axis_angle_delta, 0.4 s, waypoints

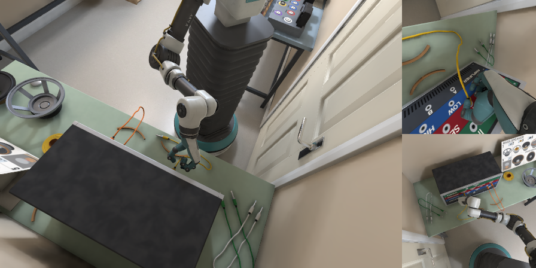R 465 -528 965, 13 -77 -63, 69 53 -50, 13, tips 18 27 106, 17 67 107, 7 43 74, -10 40 66, -21 39 59. Base. Camera 656 -627 1632, -35 32 -88, 48 87 12

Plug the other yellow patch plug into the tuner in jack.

position: -2.2 2.9 1.7; rotation: 0.10 -0.40 -0.91 12.7; gripper: 1.3; thumb: 0.0 0.0 0.0; index: 0.0 0.1 0.0; middle: 0.0 0.0 0.0; ring: 0.0 0.0 0.0; little: 0.0 0.0 0.0
base: 0.0 0.0 0.0
